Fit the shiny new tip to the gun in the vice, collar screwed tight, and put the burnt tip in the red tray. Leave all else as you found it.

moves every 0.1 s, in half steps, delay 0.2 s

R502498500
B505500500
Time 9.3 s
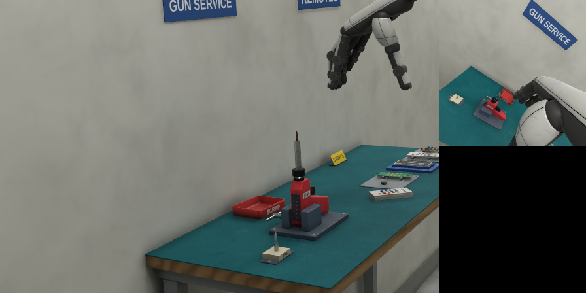C511 R575544619500600500421500561137t521485675i530648677m506649678r482650673l460647646e674492527

B518500500
B533500500
R495504505 B545501500
B551501500
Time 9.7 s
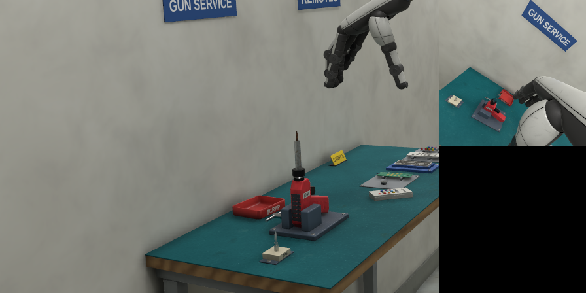C511 R570544623499600500421499561137t521484675i530648677m506649678r482650673l460647646e669492532

B548501500
B538500500
B523500500
hold
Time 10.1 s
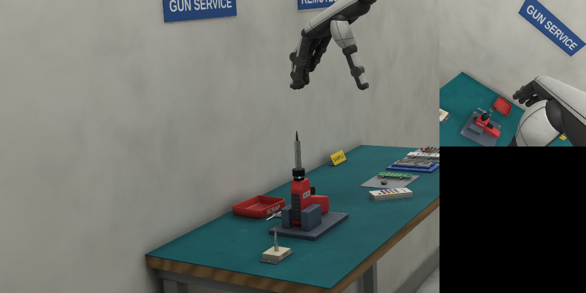C511 R553545636500600500421500561137t521484675i530648677m506649678r482650673l460647646e652492544

hold
hold
hold
hold
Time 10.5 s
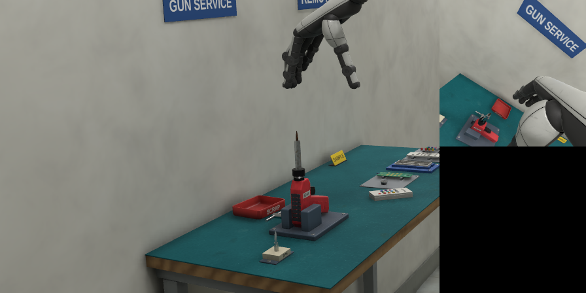C511 R552544636500600500421500561137t521484675i530648677m506649678r482650673l460647646e651492545

hold
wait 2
Rr500499500
Ri501500500m501500500r500478502l501493503
Ri503500500m502500500r501439488l503462509
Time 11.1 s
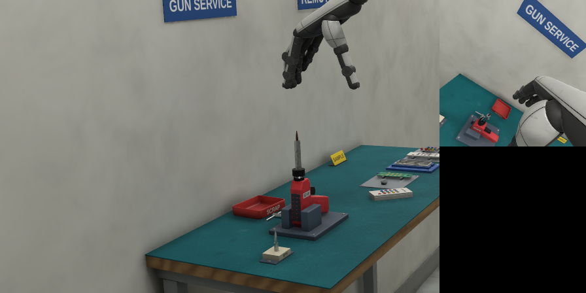C511 R552544637500600500421500561137t521484675i530648677m506649678r482650673l460647646e651492545

Rm503500500r503413448l509419487
Ri503501500r503433425l509417448
Rr502471437l506450435
Rr501496470l501490454
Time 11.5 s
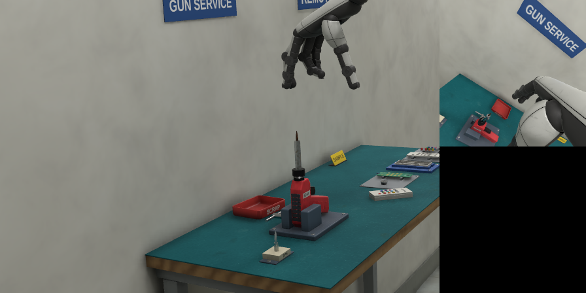C511 R552544637500600500421500561137t521484675i533649677m508649678r485560625l468566634e651492545

Rr501500492l500502482
Rt500501501i500498501m500498500r501500497l501501493
R500506498496504499500t500507502i500493501m500493500
R497514494489512495500t500512501i500488501m500488500
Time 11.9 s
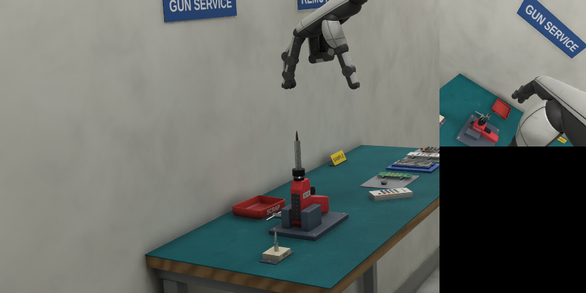C511 R552544637500600500421500561137t521484675i534648677m509649678r486556595l469555587e651492545

R492522489485520492500t500515501i500489500m500488500
R490528485482528488500t500511500i500490500m500488500
R488534486480538487500t500510500i500490500m500488500
R486536486480546485500t500512500i500489500m500488500
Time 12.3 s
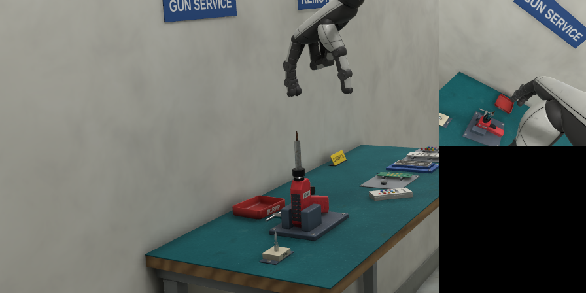C511 R550549634504599489431511572113t522500677i534634678m509635678r486557594l470555585e648491549

R486536488483550482500i500490500m500490500
R485532494492552483500t500508500i500498500m500496500r500501499l500500499
R484528498498554484500t500498500i500501500r499500500l500501500
R484526500502556486500t500503500i500499500m500497500
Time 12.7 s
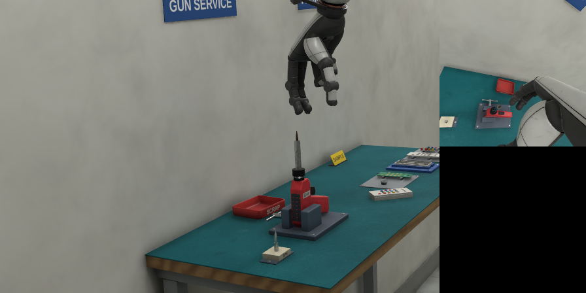C511 R548557631509596475465527590089t522512677i534622678m509622678r486557594l470555585e641490557

R482524502508556487500t501519499i499489500m500489499r500500497l500501498
R480520505513558490500t500501500i500498500m500499500r500500501l501500500
R477514509519556493500i500501500r500500501
R477510511524556495500
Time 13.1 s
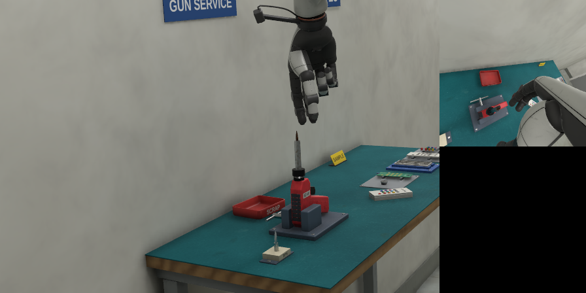C511 R543562631506597476508523597072t522523677i533616679m509615677r486557592l470556583e631491562

R477506509526550498500
R481502509524542501500
R487500506518530502500
R490500503512518500500
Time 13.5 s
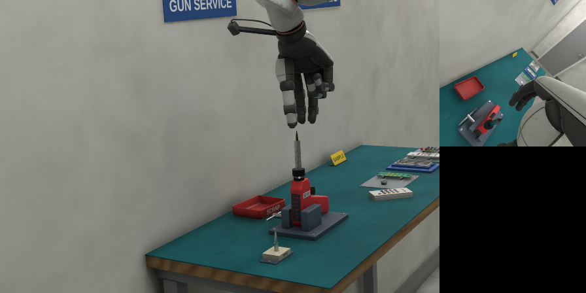C511 R538563635501600494546505589087t522512677i533621678m509621678r486557594l470556585e621493565

R496500501506508499500
R502498502502502500500
R504498501
hold
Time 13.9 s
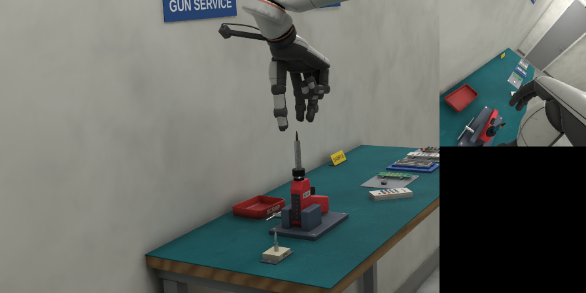C511 R536564635500600500553500585088t522512677i533621678m509621678r486557594l470556585e618494566

hold
R502498500
hold
R504496499
hold
R504498499
hold
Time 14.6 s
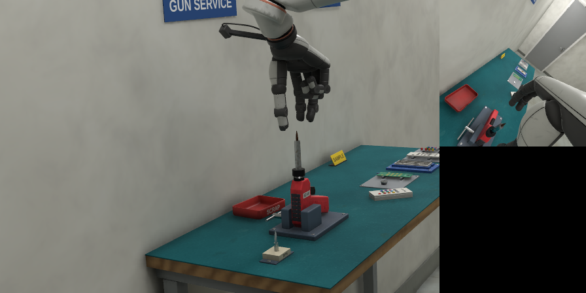C511 R537563635500600500553500585088t522512677i533621678m509621678r486557594l470556585e619494566

hold
R504518501500514500500t500504500i500497500m500496500
R505540503500526500500t500509500i500491500m500490500
R505556505500532500500t500511500i500489500m500488500
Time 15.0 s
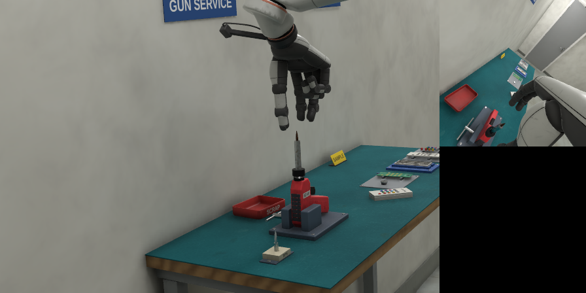C511 R537565635500600500556500583087t522513677i533621678m509620678r486557594l470556585e618494566

R505556503500534500500t500511500i500489500m500488500
R506556503500534500500t500510500i500488500m500488500
R506556503500534500500t500509500i500487500m500488500
R506556503500538500500t500509500i500493500m500495500
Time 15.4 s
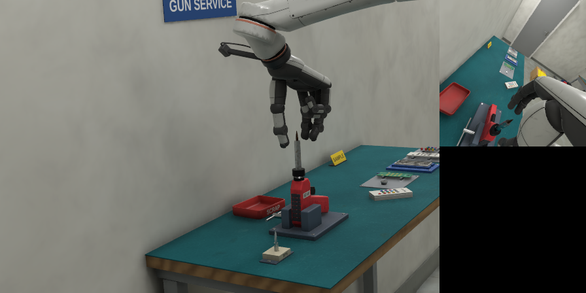C511 R537577636500600500575500566059t522526677i533607679m509605678r486557594l470556585e610497570

R505552503500542500500t500503500i500495500m500496500
R505538503500550500500t500504500
R505524503500558500500t500503499i500496499m500497499r500500499
R502514502500562500500t500511497i500494498m500494498r500501497l500500497
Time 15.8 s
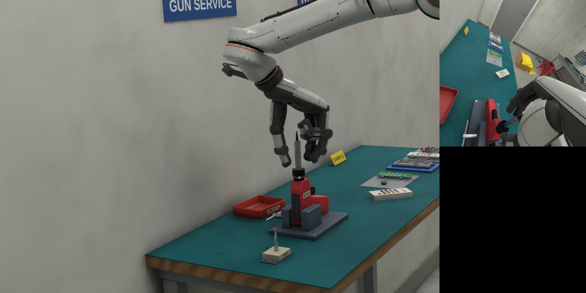C511 R538587637500600500590500543045t522533677i533598679m509598678r486557594l470556585e603501574

R502508500498562500500t500502500i500500499m501500500r500501500l500499500
R504504499498562500500r500500501l500500501
R504502501500564500500i500504501m500503501
R502504500500564502500
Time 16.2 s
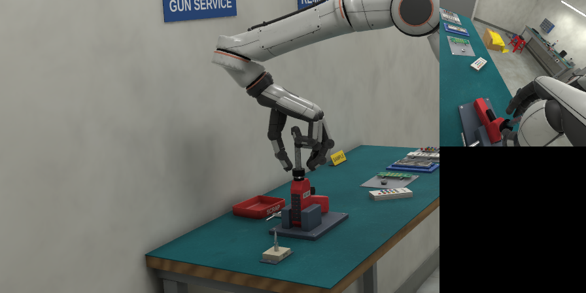C511 R538590637500600500600500491037t522538676i533596677m509596677r486557593l470555584e593509584

R502504500498562502500t500499500
R504502501498562502500
R502502502498558502500
R502502500498546500500
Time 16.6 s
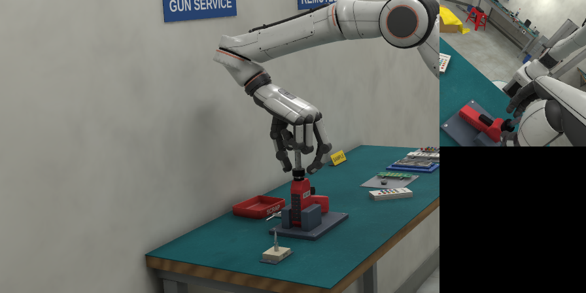C511 R538592637500600501584500446040t522536677i533598678m509597678r486557594l470556585e591514592

R502502500498532500500
R504500497500516502500
hold
R502496500
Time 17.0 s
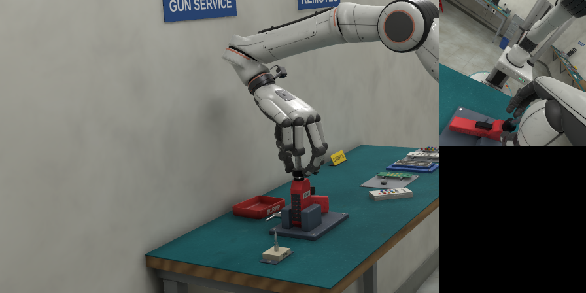C511 R538592637501600500568499427040t522536677i533598678m509597678r486557594l470556585e592516595

hold
hold
R500504498t500503500i500497500m500498500
R497508496t500509500i500492500m500492500
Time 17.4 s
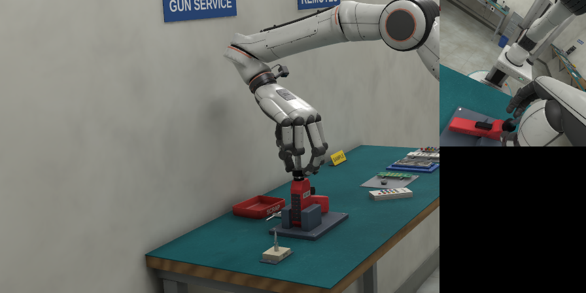C511 R538592637500600500568500426040t522536677i533598678m509597678r486557594l470556585e592515595

R495510497t500512500i500488500m500488500
R496506499t500512500i500488500m500488500
R500504498t500509497i499497498m500498498r500500498l500500499
Rt502523491i498493496m500493495r500500496l501500496
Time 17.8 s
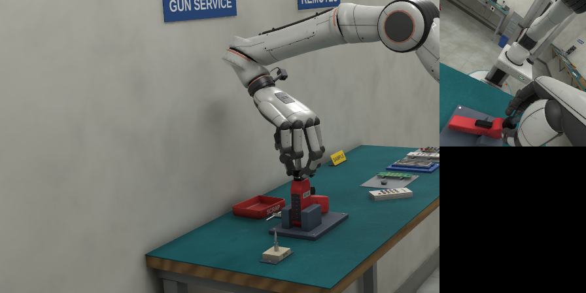C511 R537594637500600500568500426021t522544677i534587678m509587678r486557594l470556585e591516595

Rt504538483i497485493m499486491r500500496
R502498498498498500500t504541482i498483494m499483492r500500496l501501496
R504498497500496500500t504541482i497481493m499482492r500500496l501501496
R503498495500490500500r500500496
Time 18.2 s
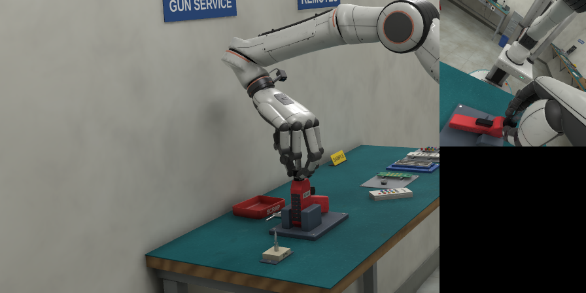C511 R537594637500600500568500427018t522547675i533587677m508586676r486557590l470556581e591516595

R503496495500466500500r500501496l501501497
R503498495500438500500r500501496l500501497
R503498495500414500500
R504498497500400498500r500501496l500501497
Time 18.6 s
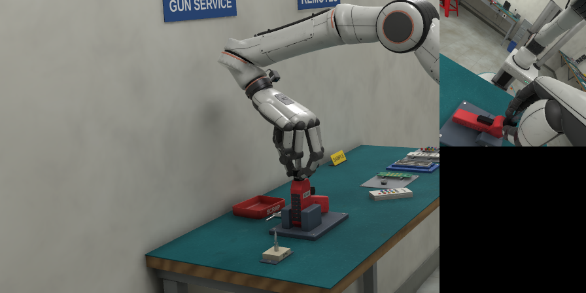C511 R537594637499600500584501446018t523547676i533587677m508586676r486558585l470558577e590515592

R504496497500392498500
R504496497500392498500t503541482i498480493r499501497l500501497
R504498497502392500500
R506496499502390500500t502541482r499502499l500501499
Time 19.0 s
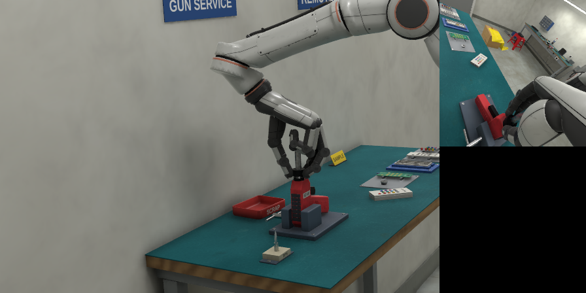C511 R537594637500600499598501521018t523548676i533587677m508586676r486558581l469559573e595506580

R506496499502390500500
R504498501502392500500
R504498501500398502500i496482493r500502499
R506498501500398502500
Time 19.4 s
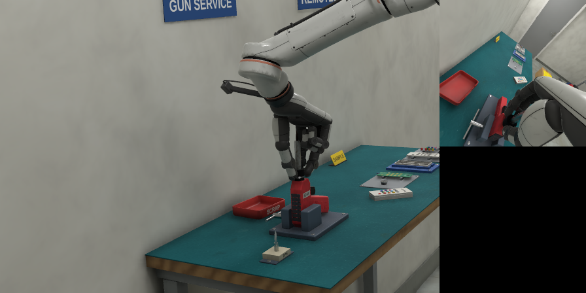C511 R537594637500600499552501586017t522547676i534585677m508586676r486560580l469560572e614495568

R504498499502402502500
R504498499502404502500
R504500499500416502500
R504500499500432502500
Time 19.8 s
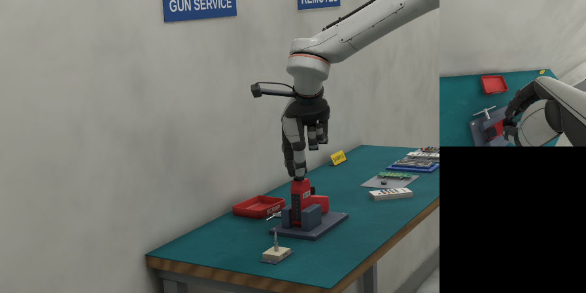C511 R537594636501600499488501599017t521548675i534586677m508586676r486561579l469560572e629491562

R504500501501444504500
R504500501499454504500
R502500502498460502500
R502500500500464502500
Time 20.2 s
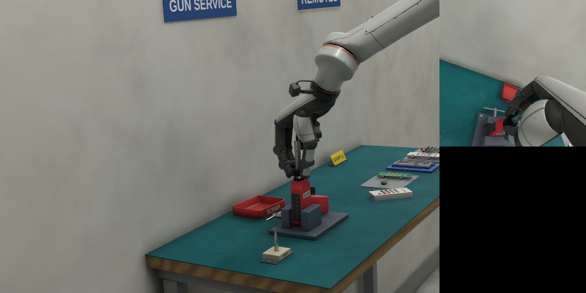C511 R537594636501600500439501580017t521548675i534586677m508586676r486561579l469560572e639490558

R502500500500466502500
R502500500500468500500
R502500502498468500500
R502500502498466502500
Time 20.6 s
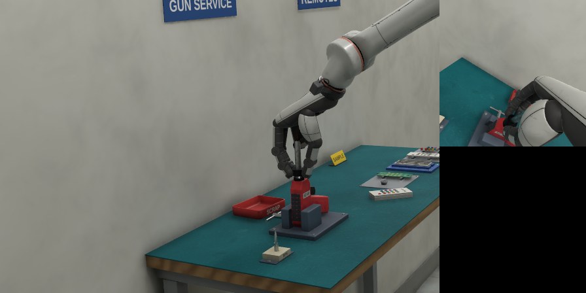C511 R538594637501600500421500561017t521548675i534586677m508587676r486561579l469560572e639490558

R502500500498464502500
R500500500500460500500
R500500500500456500500t505540482i496481493
R500500500498452500500
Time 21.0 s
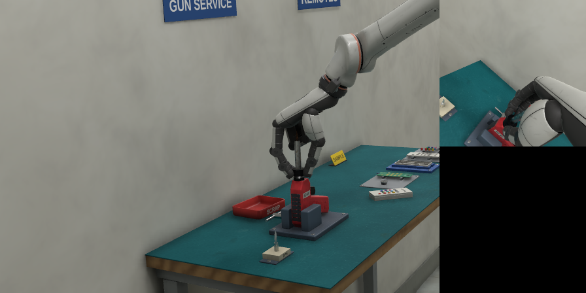C511 R538594637500600500407500537017t521548675i534586677m508586676r486561579l469560572e636490561

R500500500498446500500
R500500500498438500500
R500500500498430500500
R500500500498424500500
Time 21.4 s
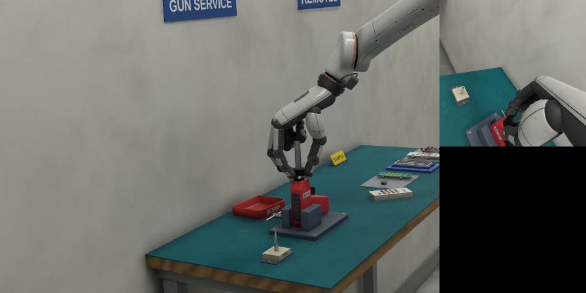C511 R538594637500600501400500497018t521547675i533586677m508586676r486561579l469560572e631492568

R500500500498416500500
R500500498498410498500
R500500498498408498500
R498500498497412496500
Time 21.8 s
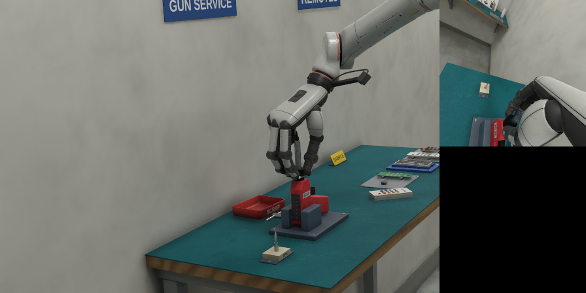C511 R538594637499600501415500447018t521547675i533586677m508586676r486561579l469560572e624495579

R498500498497428496500
R500500498497446496500
R499500496497468496500
hold
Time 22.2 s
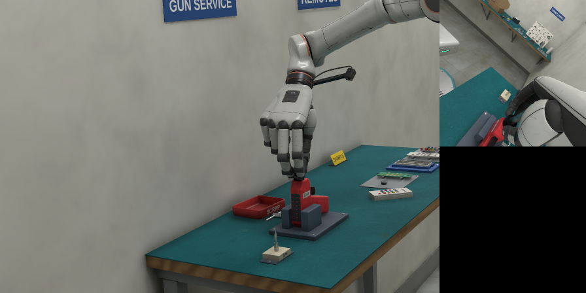C511 R537594637498600501464500407018t522547676i533586677m508586676r486561579l469560572e610504593

hold
Rt502532488i498485495m500487495
R501500496500502498500t501511497i499495499m500496499
R501500496500504498500t500499500i500501500m500501500
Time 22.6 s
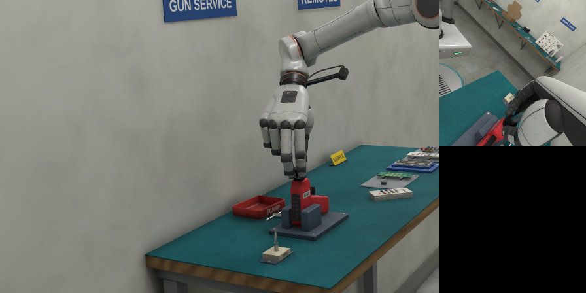C511 R537594637499600500469500405018t522547676i533586677m508586676r486561579l469560572e608506595

R501500496500510500500t500499500i500501500
R502500498500530500500t500499500i500502500m500502500
R504500497502552498500t500500499i500503500m500503500
R504500497502572498500t500496499i500506500m500505500r500499502l500499502
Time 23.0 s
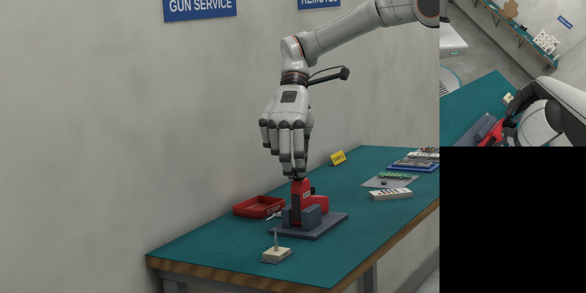C511 R537594637499600499463499407023t522543676i533587677m508587676r486561579l469560572e609505594

R504498497502586500500t500495500i500506501m500505501r500500505l500500504
R506498497502590502500i500503500r500498505l500498505
R506498497502588502500i500501501m500502501r500497509l501497508
R504498497502584502500t500500501l501498505
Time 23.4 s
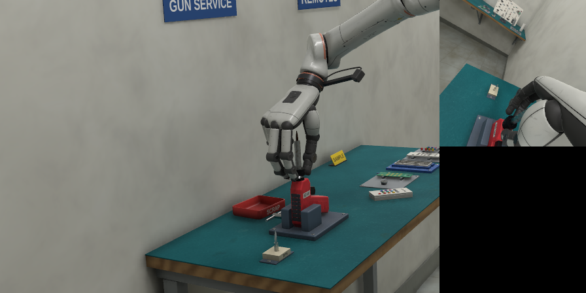C511 R537594637501600499415500448034t522539676i533594678m508592677r486560584l468559576e621496582

R504498497504580501500m500501500r500501505l500500504
R504498497504570501500r500500503l501500502
R504496497504562501500r500500503l501500502
R502498500504556499500r500499502
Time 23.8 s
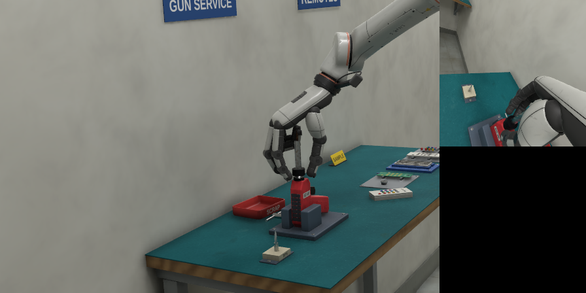C511 R537594637500600498400500504034t522538677i533594678m508594677r486559591l469557582e631492568

R502498500504550499500r500499502l500499501
R502498498504544499500l500499501
R502498498502540500500
R502498500502536500500
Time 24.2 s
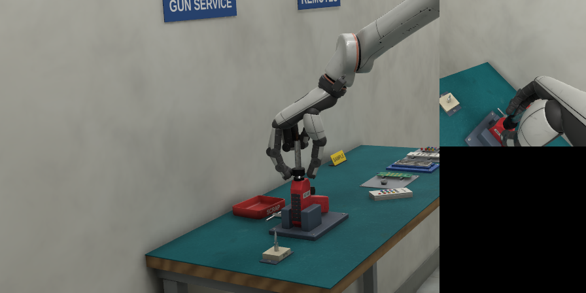C511 R538594637500600499409501542034t522539677i533594678m509594677r486557594l469556584e637490560

R500498500502534500500l501500501
R500496500504532499500
R502498500502532500500
R500498500502532500500
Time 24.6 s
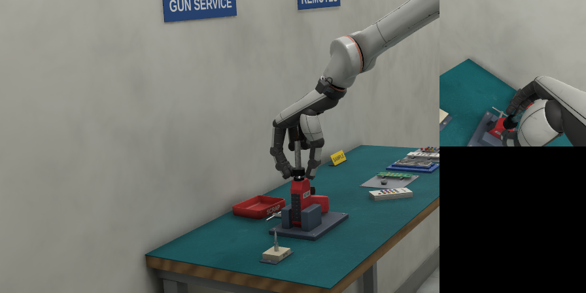C511 R538594637500600499423500564034t522539677i533594678m509594677r486557594l470556585e639490558

R500498500502534498500
R500498500502538498500
R500498500502544500500
R500498500502552500500
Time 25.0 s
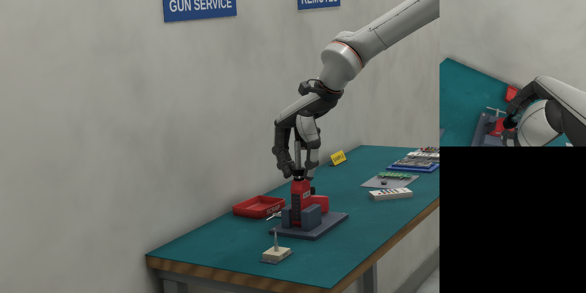C511 R538594637500600499443501582034t522539677i533594678m509594677r486557594l470556585e639490558

R500498500502562498500
R500498500502578498500
R498498502502590498500
R498498502502596498500
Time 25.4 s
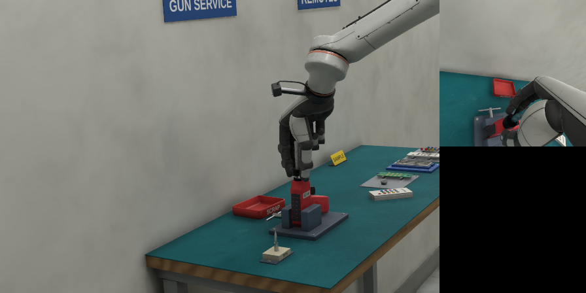C511 R538594636499600499479501598034t522539677i533594678m509594677r486557594l470556585e635490559

R498498500501600496500
R500500500499604496500
R500502500500606498500
R500502502498606498500
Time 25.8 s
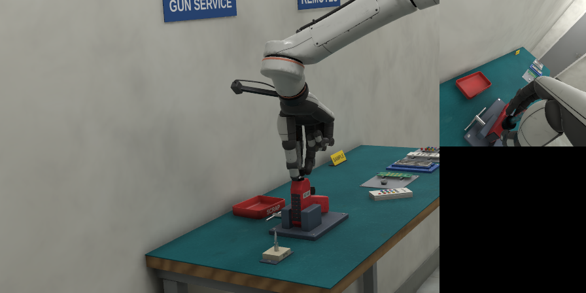C511 R537594637499600500558500581034t522539677i533594678m508594677r486557594l470556585e613496568

R500500500498608498500
R502500500498606498500
R502502500498608498500
R502502502498606500500
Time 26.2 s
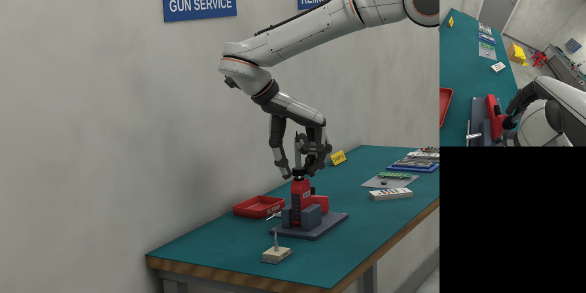C511 R537594637499600501599500514034t522539677i533594678m508594677r486557594l470556585e595507580

R502502502498606500500
R502500500498600500500
R502500500498594502500
R504498499498576502500
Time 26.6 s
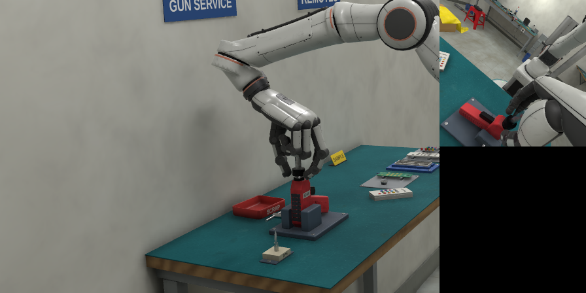C511 R537594637501600501579500439034t522539677i533594678m508594677r486557594l470556585e590516593

R504496501498556502500
R502496500498530502500
hold
hold
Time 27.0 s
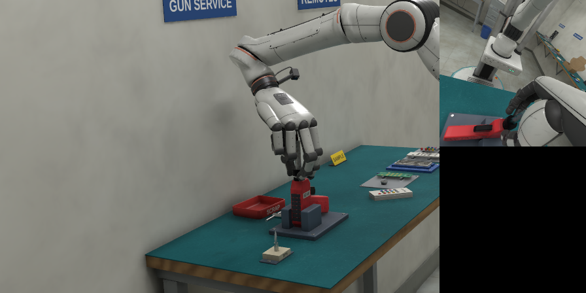C511 R537594637501600500547500412034t522539677i533594678m508594677r486557594l470556585e593516597

R502498500500500502500
hold
hold
Rt500503500i500497500m500499501
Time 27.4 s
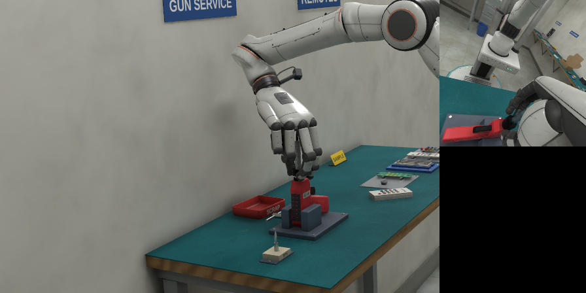C511 R537594637500600500546500411034t522539677i533594678m508594677r486557594l470556585e594515597

R502498500500498500500t500506500i500494500m500496501
hold
R502500500500498500500t499505500i500494500m500494500
R502500500500496502500t500503499i500498499m500498499
R502498500500490502500t501514496i499494498m500494497r500501497l500500497
